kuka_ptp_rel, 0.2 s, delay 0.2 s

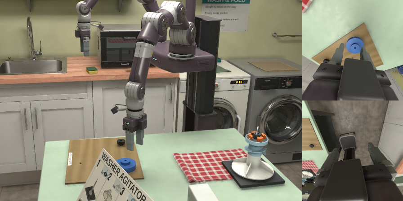R joints -3 23 14 99 0 43 4, 459 -166 356, 0 -1 -100, 0 -100 1, 94. L joints 44 51 38 66 -1 26 84, 373 488 117, -1 0 -100, 80 60 -1, 52. Torso joints 937. Base. Camera 734 1714 761, -31 -89 -34, -95 32 2

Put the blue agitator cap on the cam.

R: PTP_REL {A1 0.05, A2 -0.03, A3 0.01, A4 0.04, A5 0.02, A6 -0.04, A7 -0.06}
L: PTP_REL {A1 -0.84, A2 3.07, A3 -0.82, A4 -2.32, A5 -0.07, A6 0.03, A7 1.29}
